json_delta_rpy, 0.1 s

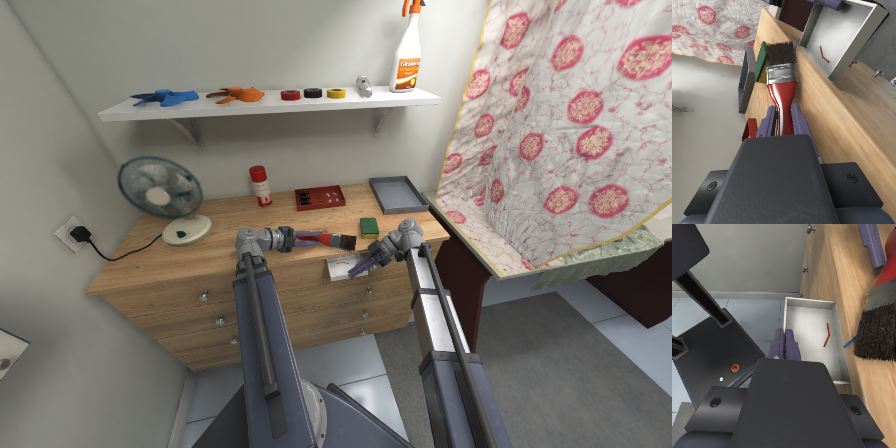R 456 261 831, -60 51 -62, 71 70 -10, 2. L 479 432 885, 81 -43 -39, -50 -18 -85, 22. Camera 31 48 1450, 64 42 -65, 55 -84 0

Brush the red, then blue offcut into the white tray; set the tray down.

{"right": {"grip": 0.00}, "left": {"position": {"x": -5.2, "y": -2.1, "z": 0.4}, "rotation": {"roll": 0.0, "pitch": 0.0, "yaw": -0.7}, "grip": 0.01}}
